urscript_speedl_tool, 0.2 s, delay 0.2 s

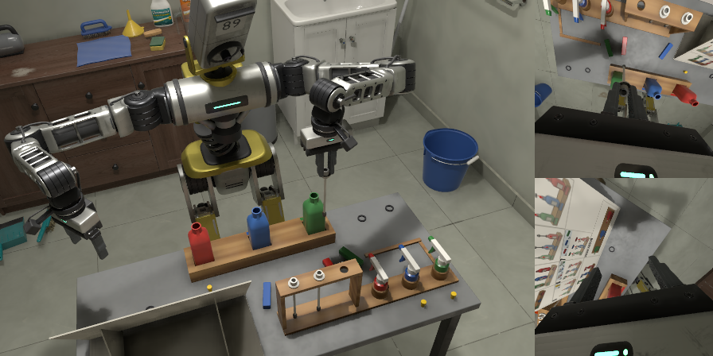R -469 822 708, 1 100 0, -84 1 54, 84. L 94 751 857, 0 100 -1, -96 0 -28, 16. Base. Camera 1101, -4 67 74, 100 6 0

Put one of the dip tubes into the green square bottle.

speedl(in_tool([0.000, 0.000, 0.000, 0.00, 0.00, 0.00]), a=5) # right
rq_move(61) # right
speedl(in_tool([-0.142, 0.017, 0.008, -0.02, 0.02, 0.47]), a=5) # left
rq_move(223) # left
set_base([0.000, 0.000, 0.00])
